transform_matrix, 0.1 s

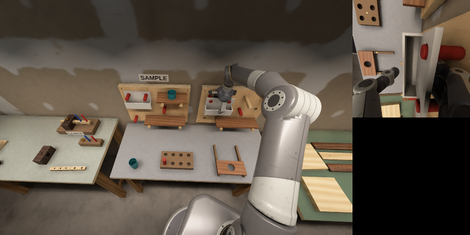R 735 241 371, 9 4 -99, 90 43 10, 61, tips 0 -43 175, 30 41 178, 0 41 178, -30 41 178. Base. Head 28 50. Camera 9 193 1045, 57 30 -77, 47 -88 0
matrix: -0.433 0.896 0.094 0.735 0.901 0.431 0.044 0.241 -0.001 0.104 -0.995 0.371; gripper: 0.061; thumb: 0.000 -0.043 0.175; index: 0.030 0.041 0.178; middle: 0.000 0.041 0.178; ring: -0.030 0.041 0.178
base: 0.000 0.000 0.000
head: 0.488 0.874

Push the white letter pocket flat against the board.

matrix: -0.433 0.896 0.098 0.735 0.901 0.431 0.046 0.241 -0.001 0.108 -0.994 0.395; ring: -0.030 0.042 0.178
